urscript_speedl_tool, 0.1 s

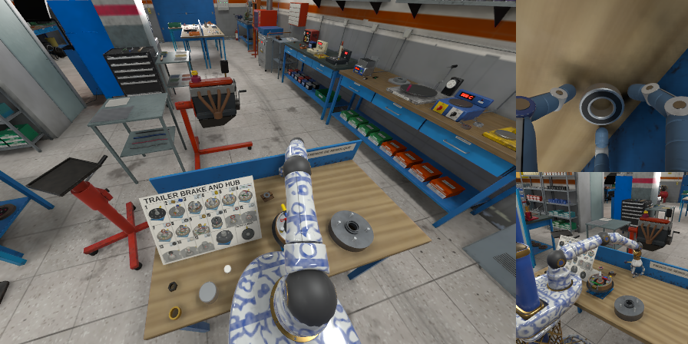R 194 777 717, -1 100 5, -27 -5 96, 70, tips 0 -43 146, 37 22 146, -37 21 147. Base. Head -15 46. Camera 1616, 0 72 70, 100 0 0

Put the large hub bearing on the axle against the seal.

speedl(in_tool([0.000, 0.000, 0.000, 0.00, 0.00, 0.00]), a=5)
rq_move(137)
set_thumb([0.000, 0.021, 0.000])
set_index([-0.021, -0.011, 0.000])
set_middle([0.026, -0.011, 0.000])
set_base([0.000, 0.000, 0.00])
set_head([0.00, 0.00])
